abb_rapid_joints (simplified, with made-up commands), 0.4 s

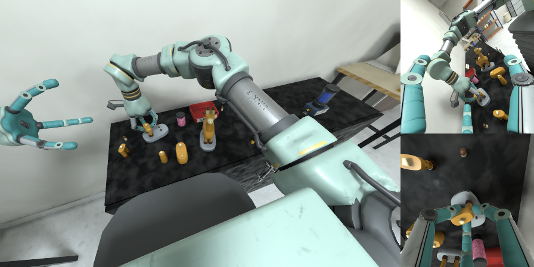R joints 101 -5 -112 61 -95 91 -106, 554 68 68, -2 0 -100, 76 -65 -2, 25, tips 0 -21 146, 16 9 145, -19 10 146. L joints 86 73 -88 105 -23 66 150, 442 204 261, 4 -100 -7, -98 -3 -21, 142, tips 0 82 147, 71 -41 147, -71 -41 147. Torso joints 276. Base. Camera 98 -22 506, 60 -21 -78, -33 -95 0
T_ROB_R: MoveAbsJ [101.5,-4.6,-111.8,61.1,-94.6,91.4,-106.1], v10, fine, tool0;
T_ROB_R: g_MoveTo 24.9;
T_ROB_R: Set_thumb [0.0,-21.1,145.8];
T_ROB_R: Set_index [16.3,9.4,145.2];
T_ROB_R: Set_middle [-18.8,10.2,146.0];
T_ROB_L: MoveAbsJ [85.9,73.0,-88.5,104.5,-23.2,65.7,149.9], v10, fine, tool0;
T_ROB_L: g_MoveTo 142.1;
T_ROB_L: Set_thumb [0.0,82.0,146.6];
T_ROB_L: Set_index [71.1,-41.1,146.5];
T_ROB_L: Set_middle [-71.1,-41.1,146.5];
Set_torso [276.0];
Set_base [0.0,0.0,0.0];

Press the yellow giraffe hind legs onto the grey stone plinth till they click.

T_ROB_R: MoveAbsJ [100.1,-4.7,-112.2,60.9,-95.1,90.3,-105.6], v20, fine, tool0;
T_ROB_R: g_MoveTo 10.4;
T_ROB_R: Set_thumb [-1.0,0.7,133.9];
T_ROB_R: Set_index [-1.6,-2.6,135.2];
T_ROB_R: Set_middle [5.2,-8.7,129.0];
T_ROB_L: MoveAbsJ [85.9,72.8,-88.5,104.3,-23.2,65.8,149.9], v10, fine, tool0;
Set_base [0.1,0.0,0.0];
